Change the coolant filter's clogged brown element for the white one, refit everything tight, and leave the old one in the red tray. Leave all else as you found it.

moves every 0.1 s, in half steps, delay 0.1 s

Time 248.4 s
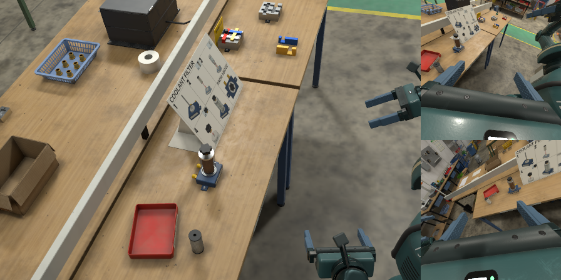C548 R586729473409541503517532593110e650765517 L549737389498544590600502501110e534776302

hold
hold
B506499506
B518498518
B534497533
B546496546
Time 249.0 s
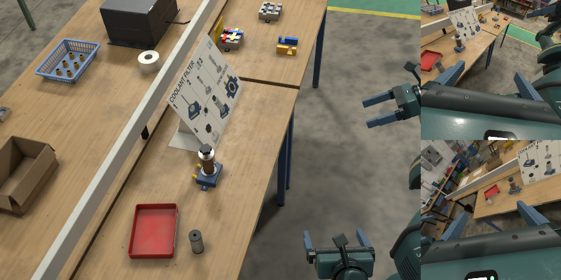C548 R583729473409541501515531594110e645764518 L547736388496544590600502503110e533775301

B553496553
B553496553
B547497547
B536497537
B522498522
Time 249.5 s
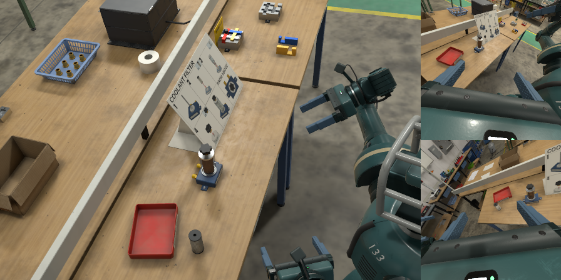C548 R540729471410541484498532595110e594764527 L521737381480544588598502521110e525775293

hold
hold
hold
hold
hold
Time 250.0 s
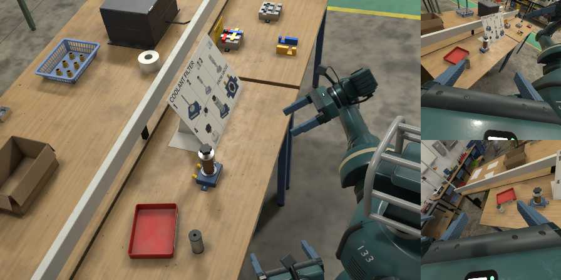C548 R533729469411541481494532595110e584764527 L517736378477544587597502525110e523775291

hold
hold
R492508506496502496460
R481518513491506489460
R467532524481514479460
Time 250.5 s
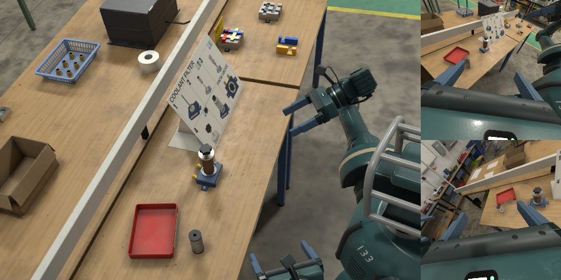C548 R532729469411542481495533594107e583765527 L517737378477544587597502525110e523775291

R452546533474520471461
R438560543468526462500
R427570550462532456500
R425572554464538454500
R425572554466542454500
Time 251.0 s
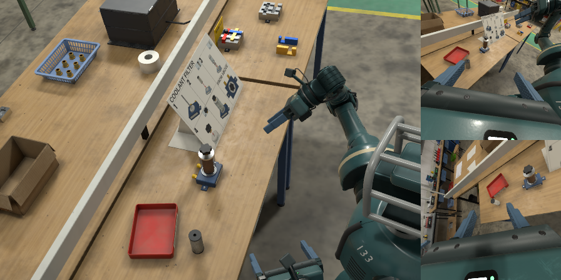C548 R517743479424563484526552581062e584768527 L517737378477544587597502525110e523775291

R427568550470544458500
R429566550472546458500
R429566552476548459500e513332477
R429564552480550461500e466354464
R425564550484550461500e422384456
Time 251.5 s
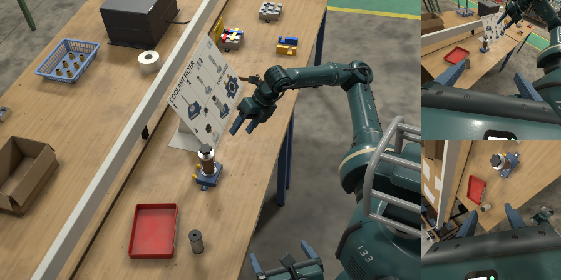C548 R498763493451587490576548545059e591738526 L517736378477544587597502525110e523775291

R423564552486554461500
R425566550490556461500
R425566548494556464500
R432558542498550468500
R442550535500544472500
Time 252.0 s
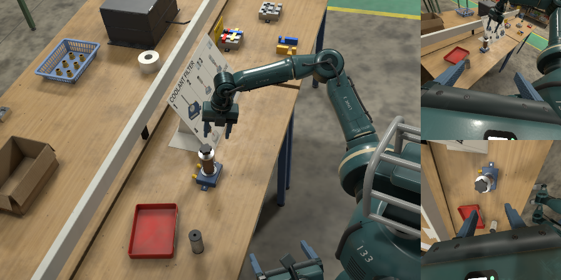C548 R478781508484599497599516495059e562717511 L517737378476544587597502525110e523775291

R459534524499532482500
R473522515501520490500
R486510507502510494500
hold
R498500498
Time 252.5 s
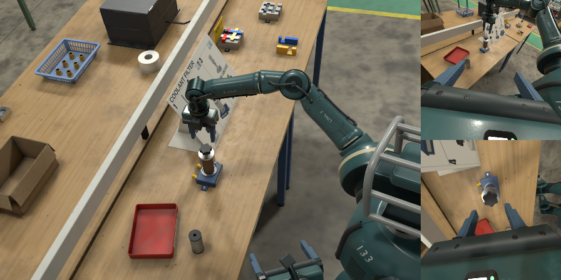C548 R468790514500600500595500469059e541723501 L517736378477544587597502525110e523775291

R500500500500500502500
R500500500
hold
R500506500
R500516502
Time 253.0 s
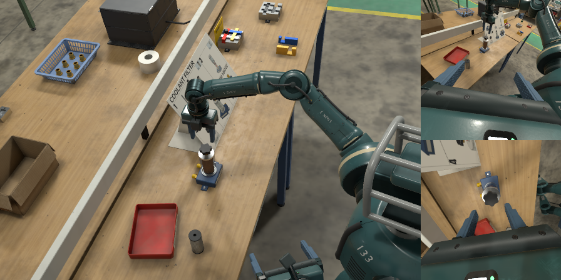C548 R468790514500600500595500468059e541723501 L517736378477544587597502525110e523775291

R502530504500502500500
R502542504
R502552504
R502558504500502500500
R502550502
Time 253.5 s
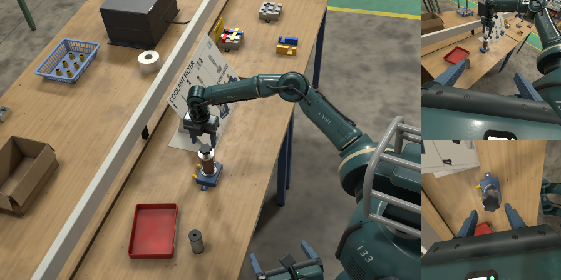C548 R468799515500600500595500468059e540726502 L517737378477544587597502525110e523775291

R502538502
R500524500
R500514500e500512506
R500506500
hold
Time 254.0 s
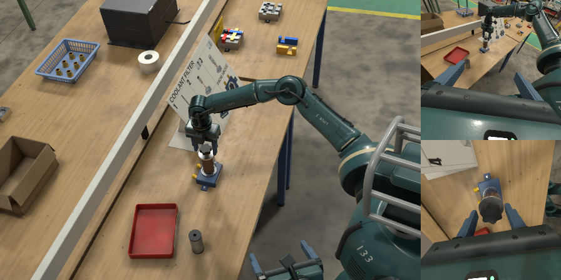C548 R469808515500600500594500467059e539730503 L517737378477544587597502525110e523775291

hold
R500500498500500500492
R500498498500500500470
R500498498
hold
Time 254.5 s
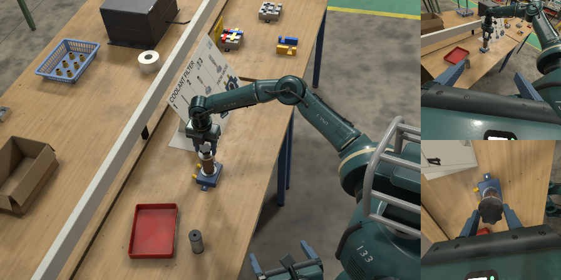C548 R469808515500600500594500467047e540730504 L517737378477544587597502525110e523775291

hold
R500500500500492500500
R500500500500452500500
R500500500500412500500
R500500500500394500500
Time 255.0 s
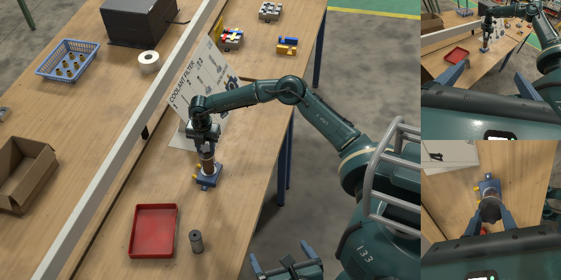C548 R469808515500600500598500481039e540730504 L517737378477544587597502525110e523775291

R500500500500390500500
R500500500500390500500
R500500500500388502500e507514512
R500500500500388502500
R500500500500390502500
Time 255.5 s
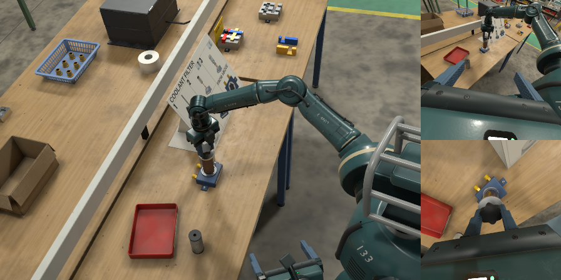C548 R469808515501600500567500574039e541733506 L517736378477544587597502525110e523775291

R500500500500390502500
R500500500500390502500
R500500500500388502500
R500500500498390504500
R500500500498390504500
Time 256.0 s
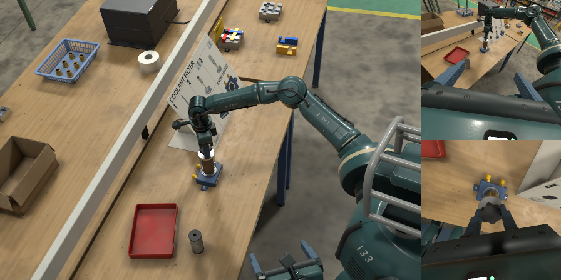C548 R469808515501600501469500595039e541736507 L517737378477544587597502525110e523775291

R500500500498390502500e504500502
R500500500498390502500
R500500500498388502500
R500500500498388502500e504498502
R500500500496390502500
